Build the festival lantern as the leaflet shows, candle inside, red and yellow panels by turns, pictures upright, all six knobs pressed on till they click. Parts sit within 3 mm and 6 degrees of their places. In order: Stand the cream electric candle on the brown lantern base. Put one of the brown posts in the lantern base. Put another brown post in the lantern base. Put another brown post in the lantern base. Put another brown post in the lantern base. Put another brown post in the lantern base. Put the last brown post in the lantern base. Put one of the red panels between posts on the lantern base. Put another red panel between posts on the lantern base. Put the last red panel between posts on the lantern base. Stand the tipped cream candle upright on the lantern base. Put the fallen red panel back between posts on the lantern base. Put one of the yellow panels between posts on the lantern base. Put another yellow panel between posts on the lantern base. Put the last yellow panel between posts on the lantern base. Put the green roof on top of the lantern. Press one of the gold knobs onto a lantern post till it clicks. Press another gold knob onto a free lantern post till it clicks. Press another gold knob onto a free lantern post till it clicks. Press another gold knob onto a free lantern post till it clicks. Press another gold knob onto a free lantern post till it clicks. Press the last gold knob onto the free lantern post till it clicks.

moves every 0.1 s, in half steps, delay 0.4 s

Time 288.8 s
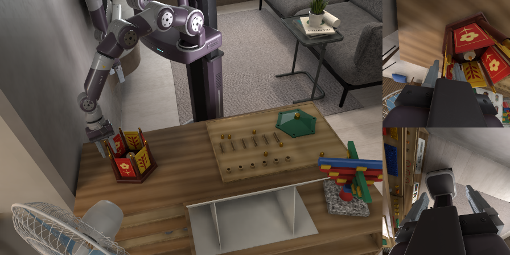C544 R385710565500600501437499578094e393583579 L396713442511597477591500543036e430612496

L611490516504470501500
L613498516504468501500
Re502506488 L614504519504468501500e547484471
L614506521504466503500
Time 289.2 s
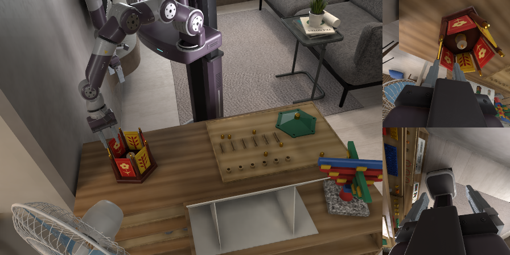C544 R385710565500600501437499578094e393583579 L407701443512597479586501551036e439597497

L613508525502464502500
L612510524502464500500
L612508524504462501500
L609508526504462501500
